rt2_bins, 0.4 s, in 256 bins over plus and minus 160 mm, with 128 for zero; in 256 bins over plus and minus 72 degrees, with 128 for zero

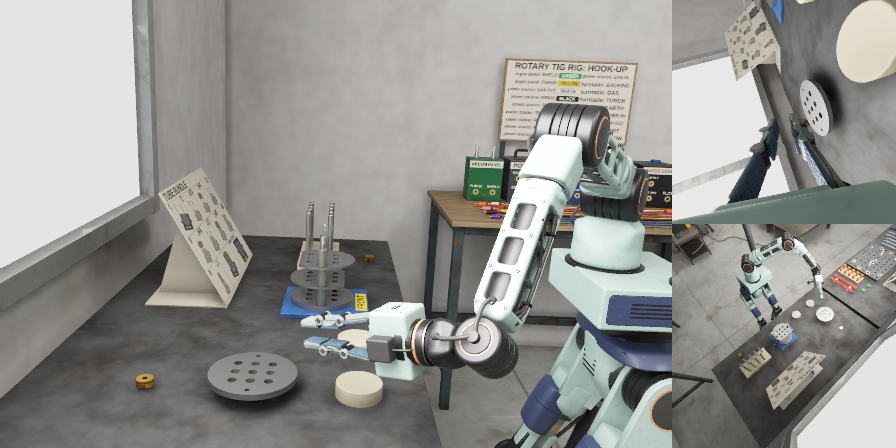R 601 296 980, 79 -57 -21, -17 13 -98, 21. Base. Camera 572 1150 1360, 1 -97 -23, -100 -2 4

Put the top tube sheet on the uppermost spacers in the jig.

0 141 136 86 128 129 128 216 128 128 128
